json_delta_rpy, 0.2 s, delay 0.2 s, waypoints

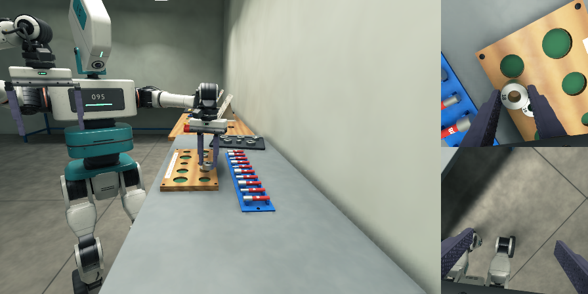R 420 -160 225, 0 0 -100, 0 -100 0, 128. L 560 285 73, -1 0 -100, -76 -64 1, 42. Base. Camera 1215 -134 367, -78 56 -29, 58 81 2

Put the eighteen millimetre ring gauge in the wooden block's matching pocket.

{"right": {"position": {"x": 0.0, "y": 0.5, "z": 0.0}, "rotation": {"roll": 0.1, "pitch": 0.0, "yaw": 0.0}}, "left": {"position": {"x": 19.6, "y": -25.1, "z": -12.0}, "rotation": {"roll": -0.1, "pitch": -0.8, "yaw": -0.3}, "grip": 0.26}}
